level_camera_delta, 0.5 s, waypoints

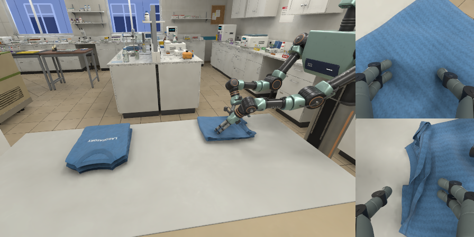R 426 559 1033, 23 78 -59, -97 16 -17, 80, tips 0 -49 146, 12 48 147, -12 48 147. L 269 584 929, -48 82 31, 63 8 77, 80, tips 0 49 145, 12 -48 147, -12 -48 147. Base. Camera 1412, -1 48 88, 100 1 0

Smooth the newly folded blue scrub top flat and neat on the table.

R472472503503523506499t500500500i500500500m500500500 L527470488497516493500t500501500i500500500m500500499 B500500500
